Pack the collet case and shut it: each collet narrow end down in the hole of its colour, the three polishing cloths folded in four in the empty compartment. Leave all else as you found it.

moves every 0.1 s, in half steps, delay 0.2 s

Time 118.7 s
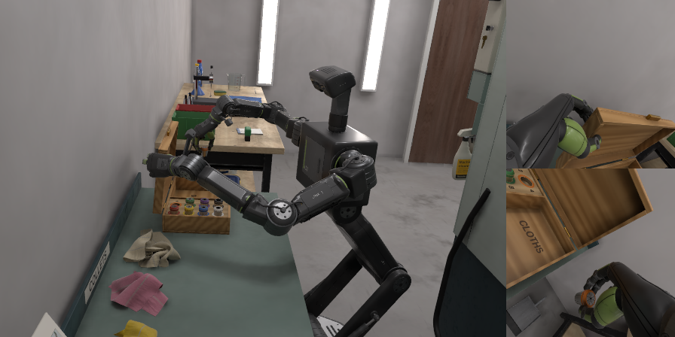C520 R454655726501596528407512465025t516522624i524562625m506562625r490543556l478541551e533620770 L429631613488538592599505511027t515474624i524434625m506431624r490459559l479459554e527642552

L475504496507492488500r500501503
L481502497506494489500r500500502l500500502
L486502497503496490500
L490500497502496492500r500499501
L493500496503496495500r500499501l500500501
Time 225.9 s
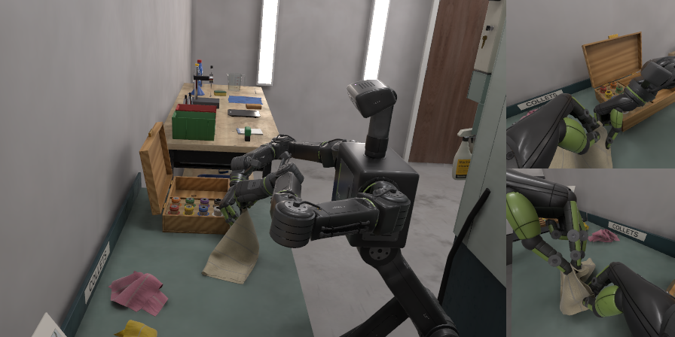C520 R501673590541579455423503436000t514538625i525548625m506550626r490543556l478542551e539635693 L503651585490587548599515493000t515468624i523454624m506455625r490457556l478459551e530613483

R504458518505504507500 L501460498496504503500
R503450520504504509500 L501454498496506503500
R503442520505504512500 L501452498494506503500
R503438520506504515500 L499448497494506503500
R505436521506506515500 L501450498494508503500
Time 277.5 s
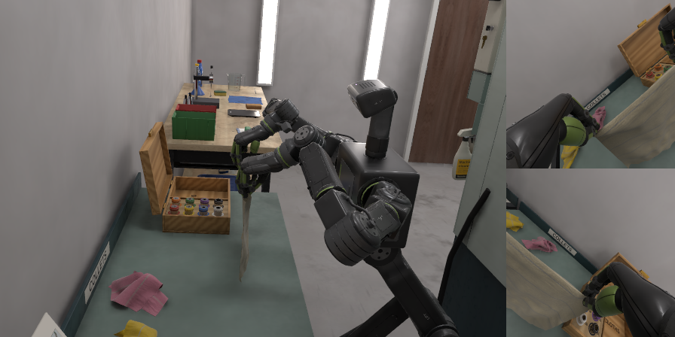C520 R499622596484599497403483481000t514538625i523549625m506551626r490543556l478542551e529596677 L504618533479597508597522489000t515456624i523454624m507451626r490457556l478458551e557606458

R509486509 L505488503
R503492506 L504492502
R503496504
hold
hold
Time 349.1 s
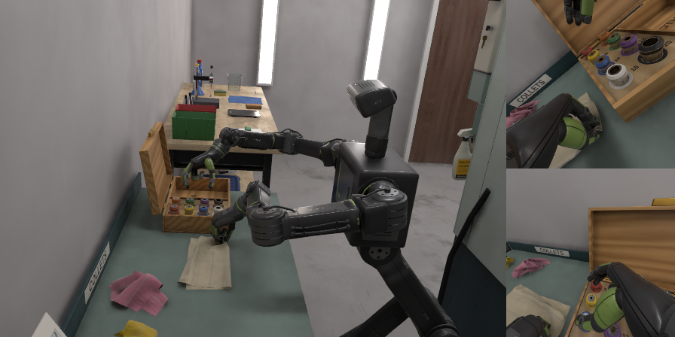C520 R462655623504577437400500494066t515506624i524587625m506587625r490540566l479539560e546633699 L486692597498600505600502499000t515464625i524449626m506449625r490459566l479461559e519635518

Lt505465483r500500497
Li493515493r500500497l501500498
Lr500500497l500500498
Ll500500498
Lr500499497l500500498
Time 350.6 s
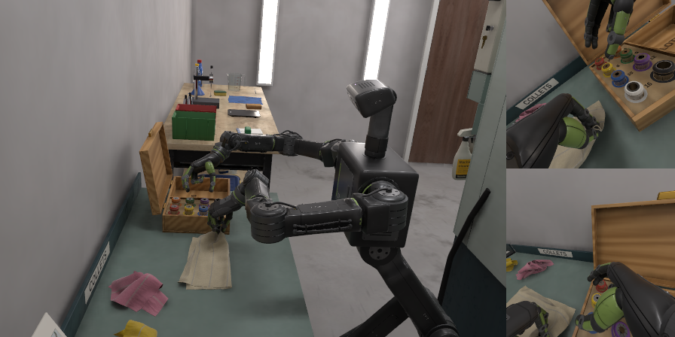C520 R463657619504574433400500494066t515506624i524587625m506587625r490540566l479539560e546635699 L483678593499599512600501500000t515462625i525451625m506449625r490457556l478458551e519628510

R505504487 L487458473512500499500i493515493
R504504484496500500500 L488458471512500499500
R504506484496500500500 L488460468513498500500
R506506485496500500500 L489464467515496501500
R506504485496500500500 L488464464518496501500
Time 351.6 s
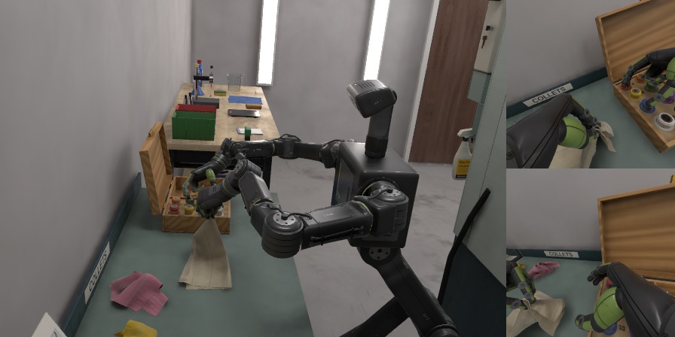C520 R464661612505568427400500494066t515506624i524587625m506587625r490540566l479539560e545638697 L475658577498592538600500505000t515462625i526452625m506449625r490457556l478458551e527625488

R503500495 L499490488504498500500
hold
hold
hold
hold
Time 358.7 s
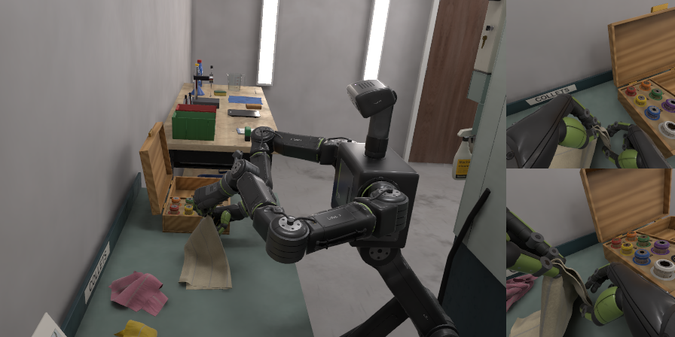C520 R475680581455565439419501559025t515526624i523566625m506566625r490540566l478539559e518622665 L474655575497591542600500507000t515462625i526452625m506449625r490457556l478458551e528625485

Rt500504500m500496500
Rt500504500i500496500m500496500
Rt500504500i500496500m500496500
Rt500504500i500496500m500496500
Rt500504500i500496500m500496500
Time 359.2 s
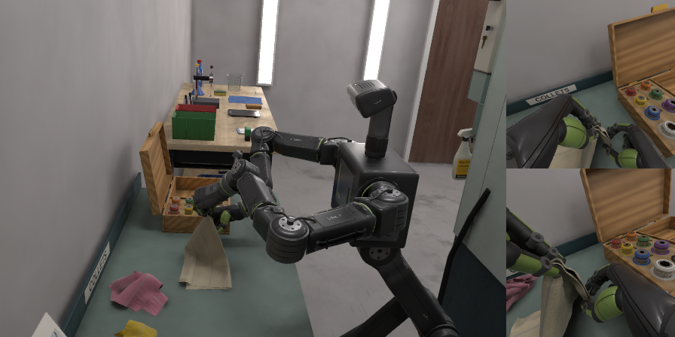C520 R475680581455565439419501559013t515532624i524561625m506560625r490540566l478539559e518622665 L474655575497591542600500507000t515462625i526452625m506449625r490457556l478458551e528625485

Rt500505500i500496500m500496500
Rt500505500i500495500m500496500
Rt500505500i500495500m500495500
Rt500505500i500495500m500495500
Rt500506500i500494500m500495500
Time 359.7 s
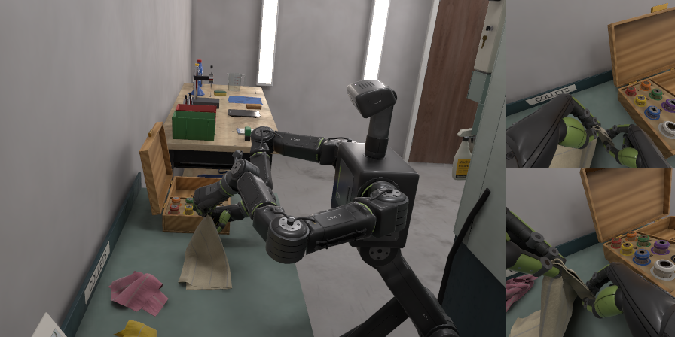C520 R475680581455565439419501559002t515538625i524555626m506555625r490540566l478539559e518622665 L474655575497591542600500507000t515462625i526452625m506449625r490457556l478458551e528625485

Rt500508499i500494499m500494499
Rt500506499i499493498m500493499
Rt501514495m499493496
Rt502527489i496488495m498488493r500500497l500500498
Rt504539481i494483492m497483489l501500497
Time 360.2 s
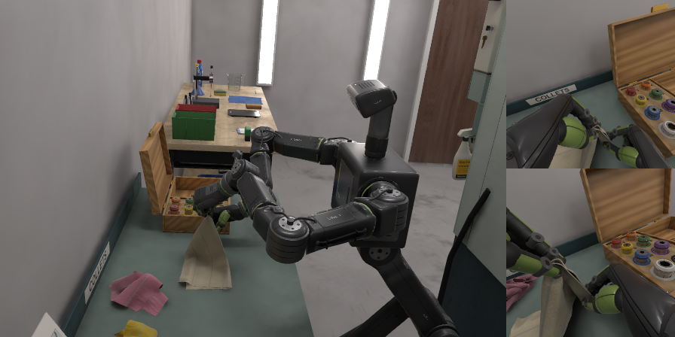C520 R475680581455565439419501559000t515537626i525551626m507552627r490540566l478539559e518622665 L474655575497591542600500507000t515462625i526452625m506449625r490457556l478458551e528625485

Ri494483492r500500497
Rr500500497l501501497e499494497
R504500502r500500497
Rr500500497l500500498
Rr500500497l500500498
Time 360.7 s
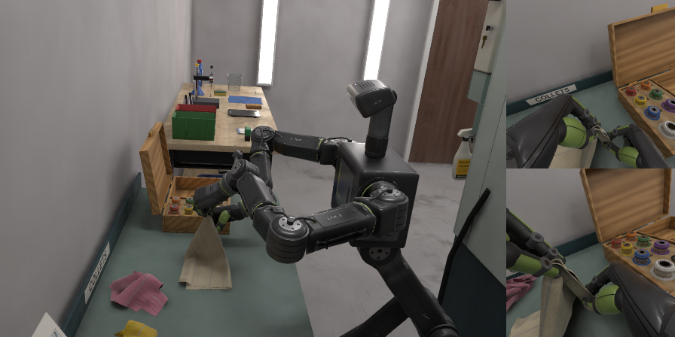C520 R475680581455565439419501559000t515539626i523551626m507552626r490540561l479540555e517621665 L474655575497591542600500507000t515462625i526452625m506449625r490457556l478458551e528625485

R502498501l500500498e499494497
Rr500501498l500501498e499494497
R502498501r500501498l500501498
hold
R503500504r499501499l500501499
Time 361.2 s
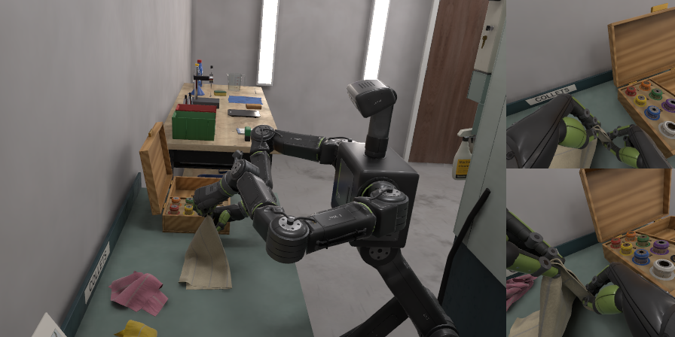C520 R475681581455565439419501559000t515539626i523551626m507552626r490541557l478541552e517620665 L474656575497591542600500507000t515462625i526452625m506449625r490457556l478458551e528625485

Re499492497
Rr500502499
hold
R502500501
hold
hold
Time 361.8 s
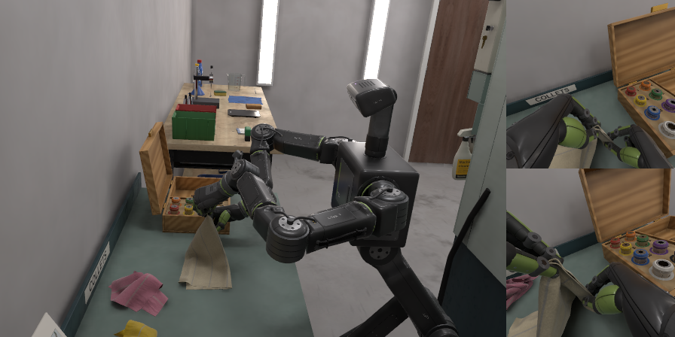C520 R475681582455565438419501559000t515539626i523551626m507552626r490543556l478542551e517619665 L474656575497591542600500507000t515462625i526452625m506449625r490457556l478458551e528625485

R504500502e499494497
hold
hold
hold
hold
R497496501502496501500 L505498498502500501500
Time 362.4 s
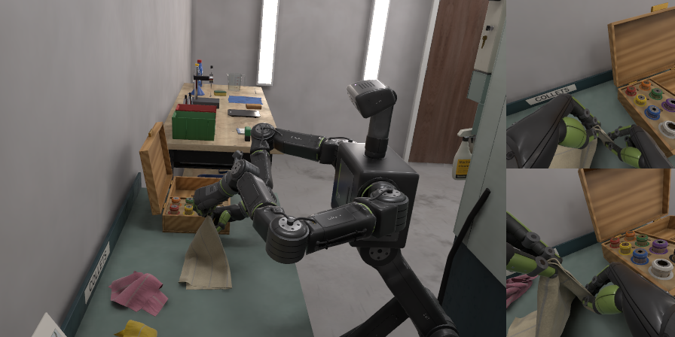C520 R475681582455565438419501559000t515539626i523551626m507552626r490543556l478542551e517618664 L474656575497591542600500507000t515462625i526452625m506449625r490457556l478458551e528625485

R494494499503490499500 L509500496504500502500
R492494498504486497500 L511500492504500502500
R490494497505484496500 L513500493504498502500
R490492497505482496500 L513502493504498502500
R490492497505482496500 L513502493505500503500
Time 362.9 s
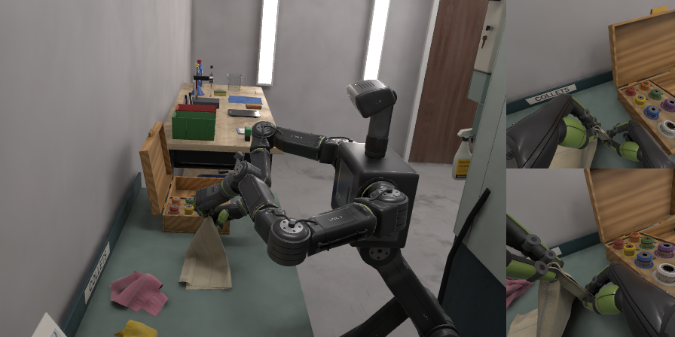C520 R474681581461567437415501553000t515539626i523551626m507552626r490543556l478542551e519616667 L475656574496590544600501507000t515462625i526452625m506449625r490457556l478458551e530626483

R490492497506482497500 L515502492505500503500
R488490496506480497500 L515502490504498505500
R489490494505478496500 L515502490504498505500
R488490493506478494500e506492510 L516502491505498503500
R489490492507478495500e504488505 L515502492505498503500
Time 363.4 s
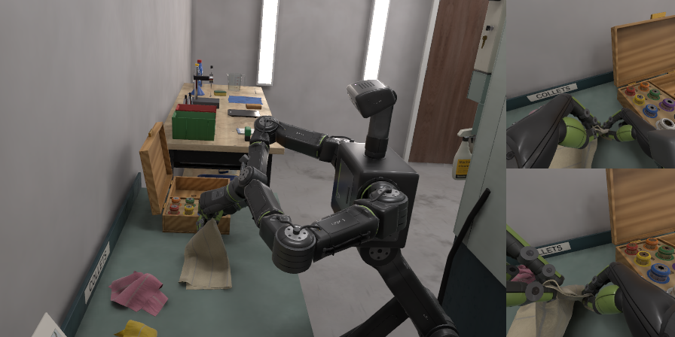C520 R471679580476572435407502537000t515539626i523551626m507552626r490543556l478542551e521610670 L478657572492588548600504508000t515462625i526452625m506449625r490457556l478458551e533629478

R489490492507476495500e503484499 L516502491505500503500
R491488488507476495500e501488498 L517502489505500503500
R492484486508476498500e499480490 L517502489507498504500
R492486485510474499500e498472483 L517504489507498504500
R493486483510472499500e497474480 L516504488507498504500
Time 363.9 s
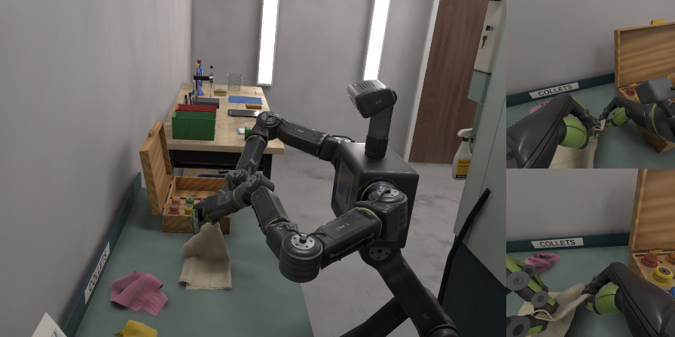C520 R468677578494577436401505515000t515539626i523551626m507552626r490543556l478542551e521606669 L482658569490585552599506510000t515462625i526452625m506449625r490457556l478458551e537631474

R494484481509470500500e495474475 L516504488507498504500
R495484479511472501500e495468468 L517502486507498504500
R498486478511472501500e494466460 L517504486508498502500
R499486477511472501500e494472460 L517504486510498503500
R497486476511472501500e492490468 L515506485507498504500
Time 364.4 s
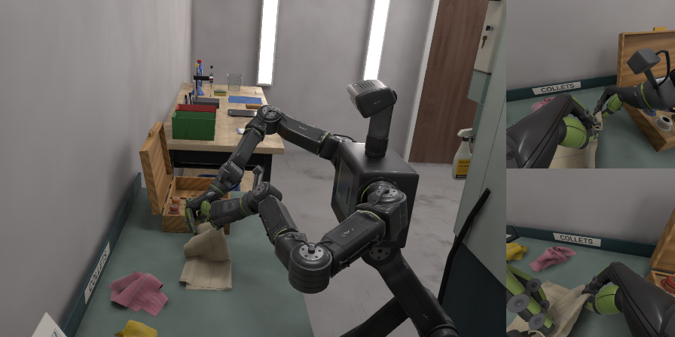C520 R467674573510582444401505489000t515539626i523551626m507552626r490543556l478542551e520598662 L485659566485581557599509513000t515462625i526451625m506449625r490457556l478458551e543635468

R498488474509472500500e488516480 L515508485507500504500
R503492474508472502500 L516508484507500504500
R505496473510472503500 L516508484505500503500
R504496475511476506500i495483492 L513508484504500502500
R504498475508478507500 L513510484504500500500
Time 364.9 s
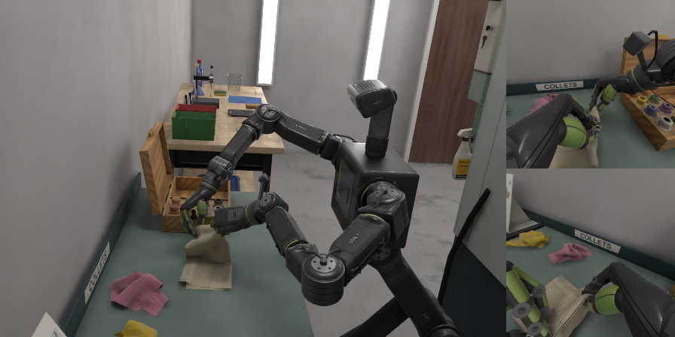C520 R467671566522587456407505464000t515539626i523550626m507552626r490543556l478542551e517601657 L488661561481576563598511516000t515462625i526451625m506449625r490457556l478458551e550638463

R505498473508478507500 L511510483504500500500
R504500475508478507500 L510510482504500502500
R503502477508480507500 L510510482504500502500
R503504477509480505500 L510510485504500500500
R503502477509482505500 L510510485504500500500
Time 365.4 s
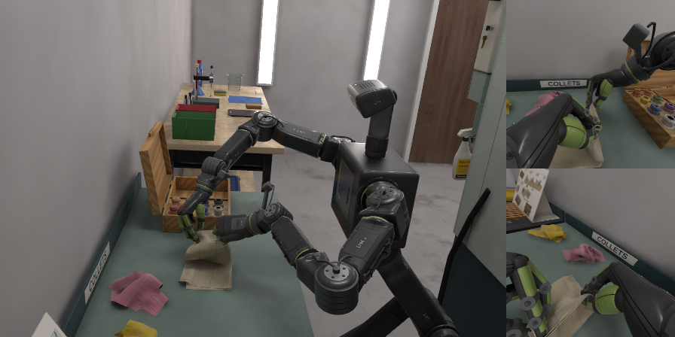C520 R468671559524592468416503446000t516539626i526549625m507552626r490543556l478542551e515606651 L490664556480573565598512517000t515462625i526451625m506449625r490457556l478458551e557639459

R505502478506484506500 L508508486
R505502482506484506500 L507508488502500501500
R504502484507484504500 L507508490504500502500
R503502486507486504500 L507508490
R505502487504490505500 L507506490
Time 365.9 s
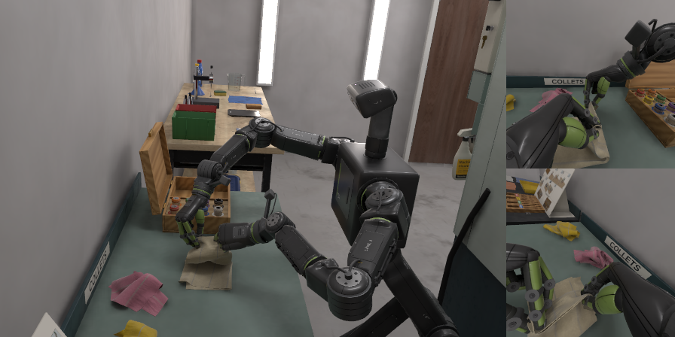C520 R468672553524595478426503433000t516539626i526549625m507552626r490543556l478542551e513609644 L491667551478571567597512519000t515462625i526451625m506449625r490457556l478458551e562640456

R504502493504494502500 L505502496
hold
R501498503500500500500
L504500505
hold
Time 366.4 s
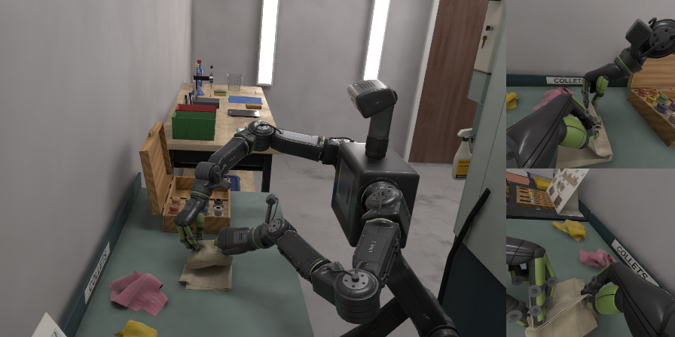C520 R469673550523596483431503428000t516539626i526549625m507552626r490543556l478542551e513610641 L491668549478570568597512519000t515462625i526451625m506449625r490457556l478458551e564639455

R503500504 L505500503502500501500
R502504496502498501500 L504504497503502499500
R503508490 L505510491505502498500
R504514484503496504500 L506514489507502499500
R505516482503494506500 L505514487507502499500
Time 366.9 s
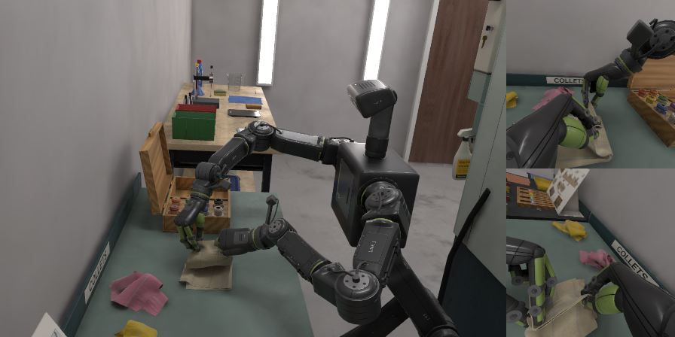C520 R469674549522596483432503427000t516539626i526549625m507552626r490543556l478542551e512611640 L491669549478569569597512519000t515462625i526451625m506449625r490457556l478458551e566639454

R504516480503494506500 L506518485507504499500
R504518480502494505500 L506520485508504498500
R506522481503494506500 L507524483510502499500
R505524482503494506500 L506524485510502499500
R504522484503494506500 L505526487510504499500
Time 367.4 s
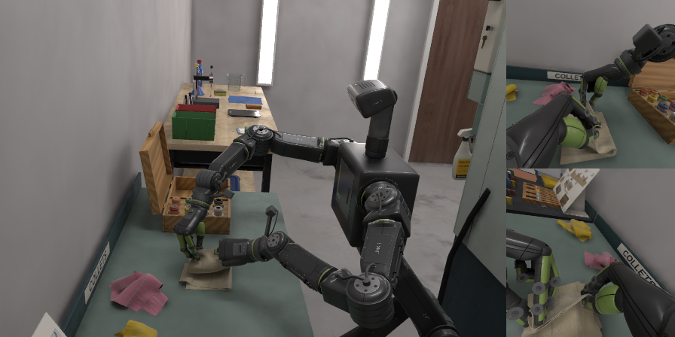C520 R470678543518597486436501423000t516539626i526549625m507552626r490543556l478542551e512614634 L492673544480564575598510518000t515462625i526451625m506449625r490457556l478458551e572640452

R503522486503494506500 L506528489509504500500e519516499
R502522488504494505500 L505528491507504499500e515520501
R502522492503496504500 L504528493508502498500
R503520495503496504500 L505526496507502499500
R502518496503496504500e501508485 L505524498507502499500
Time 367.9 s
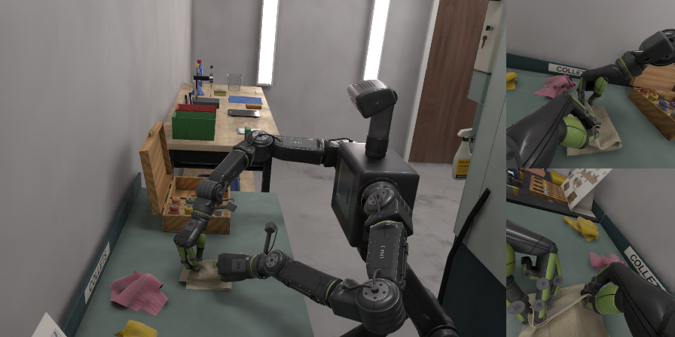C520 R470685538514599490441500420000t516539625i526549625m507552626r490543556l478542551e512617629 L492681540482557580598507517000t515462625i526451625m506449625r490457556l478458551e577643451

R501516498503496504500 L505522498505502498500
R501512498 L505518498504502500500e507516504
R502506501502500501500 L504510502e505512503
L504504505e501506503
L504500505500502500500e499502502
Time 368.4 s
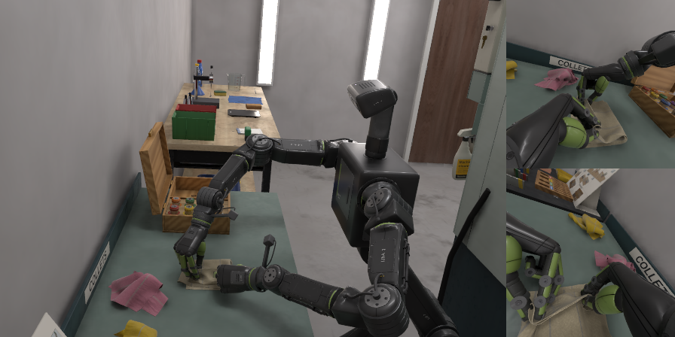C520 R470689537511599492443499418000t516540625i526549625m507552626r490543556l478542551e512619626 L493686539483553583599506516000t515462625i526451625m506449625r490457556l478458551e579647452

L504500505
hold
Ri493485493r499500500
R499500502t502524489i496493497m498492494r499499502l500499501 Lt503476489i495508496m499507494r500501502l500501501
Rt500500497i498508500m499509498r500499503l501497503 L504500502t501497497i498494500m500492499r500502507l501501503
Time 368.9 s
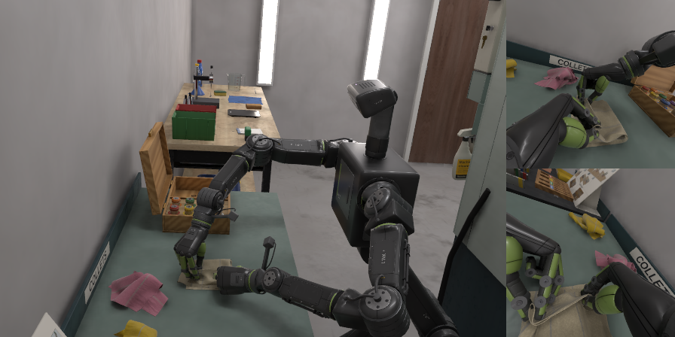C520 R470689537511599492443499418000t516540625i526549625m507552626r490543556l478542551e512618626 L493686539484553583599506516000t515462625i526451625m506449625r490457556l478458551e579647452

R497500501t499483499i499520501m499519500r500498508l501498507 Lt500513500i498486500m500485500r500502506l501502507
R498500499t500479499i499523499m500518500r500499505 L503500499t500517500i499486499m500481501l501501505e502504501
Rt500480500m500516500l500500504 L503498499t500517501i499484499m500485501r500500502e506508501
R503498499t500492500i499507499m500509500r500500502l500500502 L503498499t500507500i499490500m500494500r500500502l500500502
R501496498m500503500r500500502 Lt500501500i500495500r500500502
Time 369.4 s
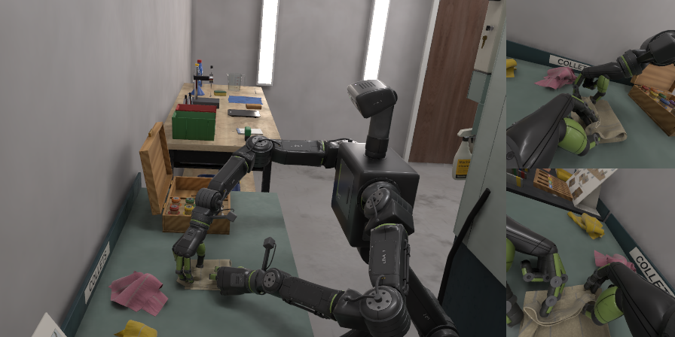C520 R469690536511599492443500418035t515522624i524572625m506571625r490541563l479539558e512619625 L493687538484553584599506515029t515476624i524434625m506430625r490459562l479460557e580647452

R499498497m500499501r500500502 L503498499m500501500r500500502l500500502
R499498497t500501500r500500502 L501498498r500500502
R501498498 L501498498e503502499
R501498498 L503494495e505500498
R502498496497502501500 L504490488e507490495
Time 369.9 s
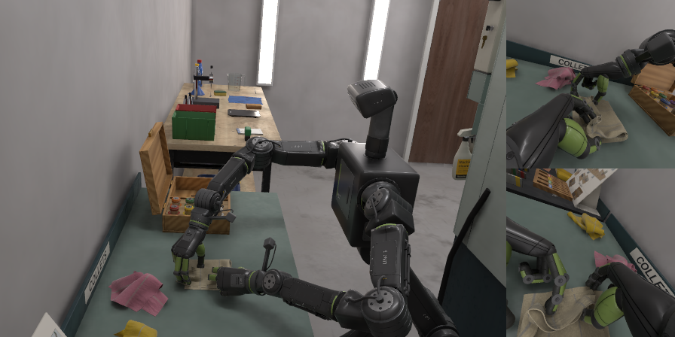C520 R469690535511599492443500418039t515520624i524573625m506574626r490541566l478539559e512620624 L493687538484553584599506515033t515477624i524429625m506429625r490459565l478460559e580647452

R501498494496506500500e499512497 L502482479
R499498488494508499500 L505478471
R499500488493508501500e500516496 L506476467
R500498487493508501500e502512496 L507474465498500499500
R501498489495508502500e499512493 L506472467494500499500
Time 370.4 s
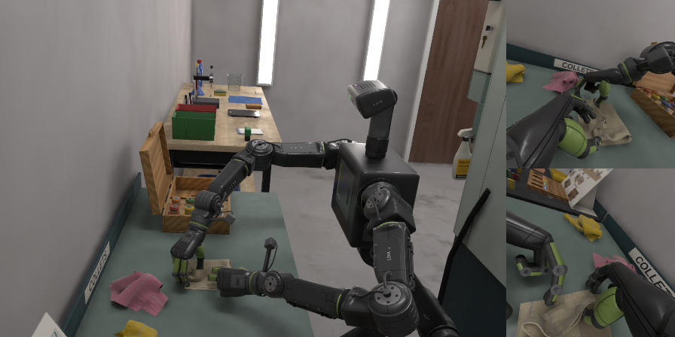C520 R468690533511599488440497420038t515520624i524573625m506574626r490541566l478539559e512622623 L493683532484553584599506515032t515477624i524429625m506429625r490459566l479460559e582643450

R502498492495506502500e498514495 L506470467489502499500
R504498493496504500500e500516496 L510472469488502498500
R502494492496506500500e501510494 L509466471485500499500
R504498493497506501500e500510491 L510470473486502497500
R505500491496504503500e502514496 L510470473486502497500
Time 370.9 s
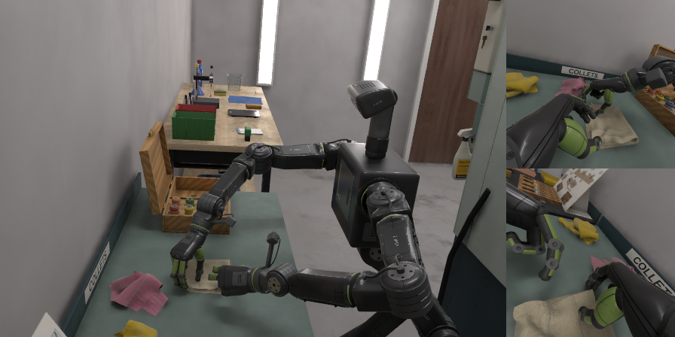C520 R468690529510598483434493425038t515520624i524573625m506574626r490541566l478539559e512625623 L495675520485561578599506514032t515477624i524429625m506430625r490459566l479460559e587626446

R504498493495504502500e501512498 L510468473488502498500
R503498495496504500500e503510499 L509468475488502498500
R503498495497504501500e500512491 L508476481489502499500
Re502512496 L506484489494502499500
L503490495
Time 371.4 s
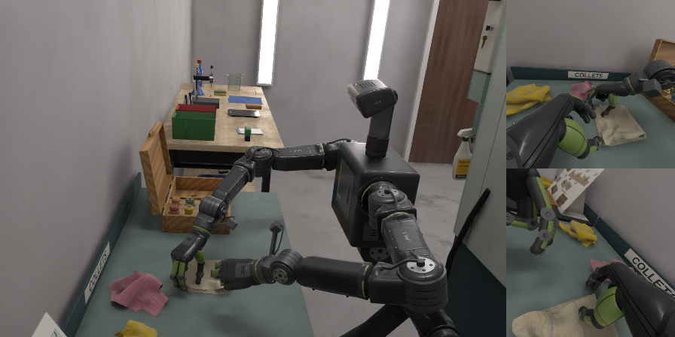C520 R468690526508597479431490428038t515520624i524573625m506574626r490541566l478539559e513628622 L497669513488570571599505512032t515477624i524429625m506430625r490459566l479460559e593623446

hold
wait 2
R502496501
hold
L502498508
hold
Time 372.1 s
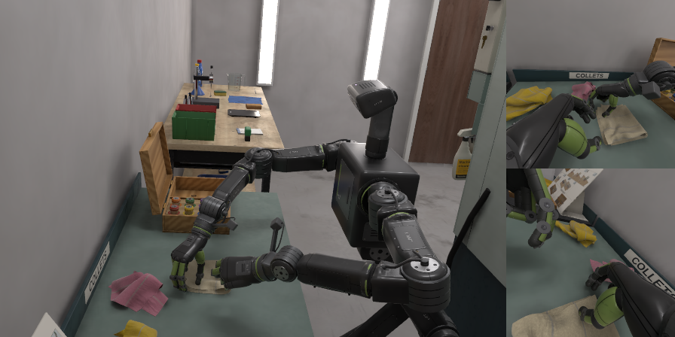C520 R468690526508597479431490428038t515520624i524573625m506574626r490541566l478539559e513629622 L497668512489570570599505511032t515477624i524429625m506430625r490459566l479460559e594623446

L502498505
hold
hold
R504490505t500499500i500501500m500501499
R506482506
R505478507500498500500m500501500
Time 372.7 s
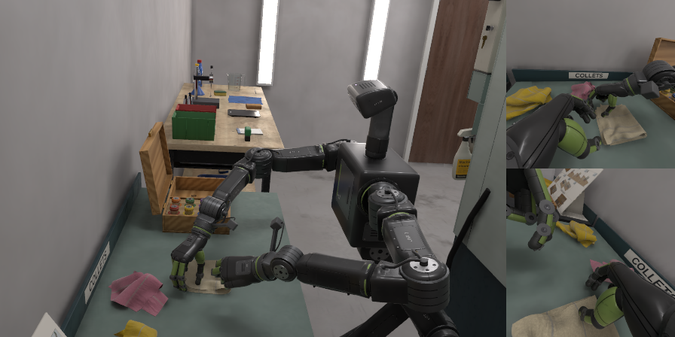C520 R469689526508597479431490428039t515520624i524573625m506574625r490541566l478539559e513628623 L497668512489570570599505511032t515477624i524429625m506430625r490459566l479460559e593623446

R506478510 L503498504
R507478513500498500500
R508476515500496500500
R508476518
R509478525500498500500
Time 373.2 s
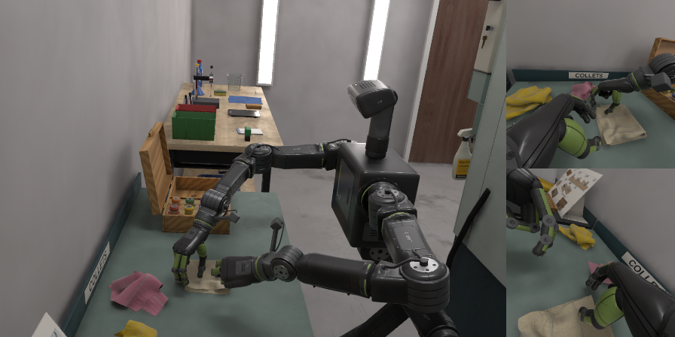C520 R470684528508598479433490427040t515519624i524574625m506575625r490541566l478539559e512626625 L497668512489570570599505511032t515477624i524429625m506430625r490459566l479460559e593623446

R511482533501496503500
R512484541501494503500
R515486549503494504500
R514490553503496504500
R515494556503496504500
